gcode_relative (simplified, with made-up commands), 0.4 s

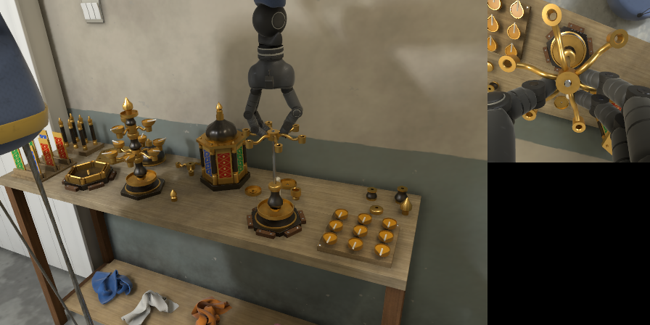R 668 -209 273, 1 0 -100, -52 85 0, 26, tips 0 -28 177, 15 23 178, -15 18 178. Camera -68 -799 643, 65 62 -44, 67 -74 -6

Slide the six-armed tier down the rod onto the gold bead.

G91 G1 X-2.1 Y-2.9 Z-47.8 A11.1 B-10.0 C-0.3 S10.9
M100 (thumb) 0.0 1.8 -0.8
